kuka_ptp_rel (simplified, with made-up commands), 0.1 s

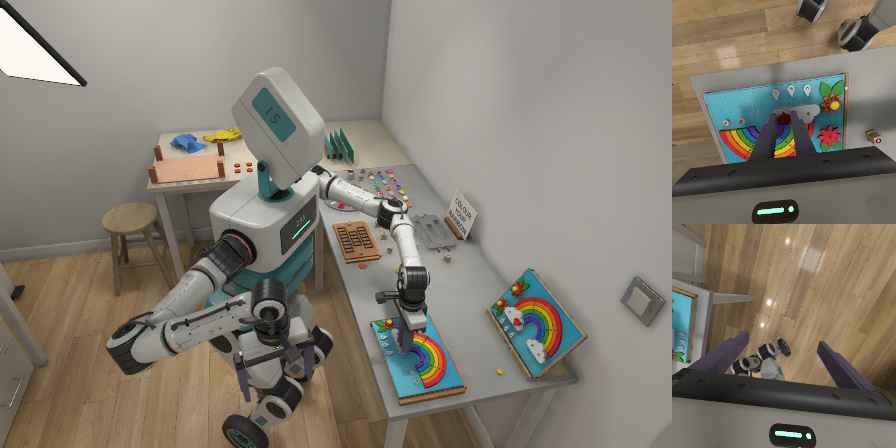R joints 140 83 -111 112 107 -114 72, 329 -419 232, 0 0 -100, -64 -77 0, 128. L joints 85 -3 -85 61 -97 93 -78, 512 -50 53, 0 0 -100, -63 78 0, 24. Torso joints 299. Base. Camera 667 -861 1064, -34 73 -59, 90 44 2

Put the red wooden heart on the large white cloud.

R: PTP_REL {A1 0.04, A2 0.04, A3 0.02, A4 0.07, A5 0.01, A6 -0.03, A7 0.04}
L: PTP_REL {A1 0.29, A2 0.05, A3 0.16, A4 0.15, A5 0.17, A6 0.27, A7 0.09}
L: GRIP(0.1)
